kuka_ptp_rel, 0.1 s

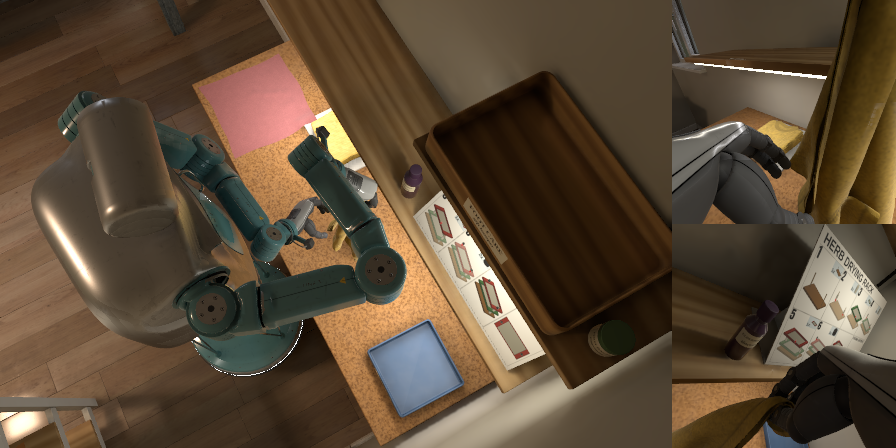R joints 93 29 -94 118 66 -115 136, 412 -160 474, 0 0 -100, 60 -80 0, 0, tips 16 45 122, 25 54 125, 4 55 124. L joints 31 -8 -88 87 -19 -105 145, 347 -103 272, 45 -35 -82, -62 -78 0, 53, tips 15 -13 124, 22 -81 125, 4 -81 125. Torso joints 576. Base. Camera 108 -497 1698, 17 25 -95, 81 -59 -1

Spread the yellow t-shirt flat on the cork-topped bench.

R: PTP_REL {A1 0.01, A2 0.06, A3 0.01, A4 0.08, A5 0.01, A6 -0.01, A7 0.02}
R: GRIP(0.6)
L: PTP_REL {A1 0.18, A2 -0.53, A3 -0.21, A4 -1.26, A5 0.29, A6 0.63, A7 0.43}
